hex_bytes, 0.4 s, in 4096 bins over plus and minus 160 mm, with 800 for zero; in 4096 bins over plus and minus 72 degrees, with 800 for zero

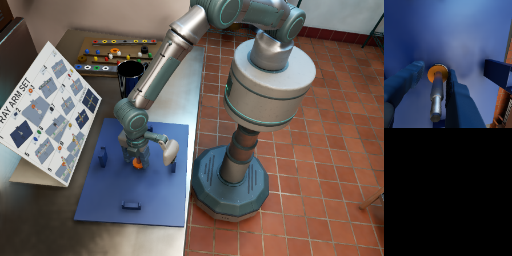R -85 845 542, 12 99 1, 93 -11 -36, 50. Base. Camera 1777, 7 76 64, 100 -10 0

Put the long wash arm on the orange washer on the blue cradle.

81E8415C0800800800710800800800
